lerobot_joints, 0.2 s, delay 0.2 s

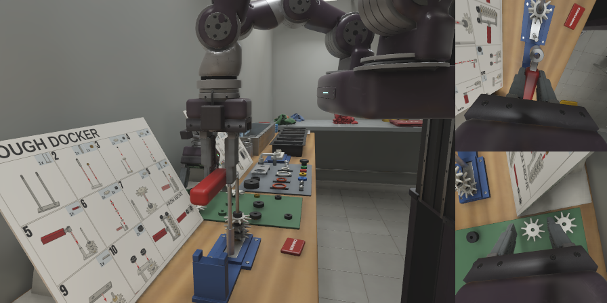R joints -5 61 27 81 84 31 21, 461 -36 62, 7 52 -85, 99 -12 1, 64. L joints 10 1 63 98 0 18 73, 338 239 192, 1 0 -100, -99 11 -1, 26. Torso joints 880. Base. Camera 246 719 326, 16 -97 -19, -99 -16 -2
{"right_j1.pos": -5.4, "right_j2.pos": 60.7, "right_j3.pos": 27.3, "right_j4.pos": 80.6, "right_j5.pos": 84.1, "right_j6.pos": 31.0, "right_j7.pos": 21.3, "right_grip.pos": 68, "left_j1.pos": 10.3, "left_j2.pos": 0.6, "left_j3.pos": 63.1, "left_j4.pos": 97.6, "left_j5.pos": 0.2, "left_j6.pos": 18.1, "left_j7.pos": 73.5, "left_grip.pos": 28, "t1.pos": 879.9, "forward.pos": 0.0, "left.pos": 0.0, "turn_left.pos": 0.0}

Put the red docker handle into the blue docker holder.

{"right_j1.pos": -5.4, "right_j2.pos": 60.7, "right_j3.pos": 27.3, "right_j4.pos": 80.6, "right_j5.pos": 84.1, "right_j6.pos": 31.0, "right_j7.pos": 21.2, "right_grip.pos": 68, "left_j1.pos": 8.0, "left_j2.pos": 0.5, "left_j3.pos": 63.3, "left_j4.pos": 97.9, "left_j5.pos": -0.1, "left_j6.pos": 17.7, "left_j7.pos": 76.0, "left_grip.pos": 17, "t1.pos": 879.9, "forward.pos": 0.0, "left.pos": -0.1, "turn_left.pos": 0.0}
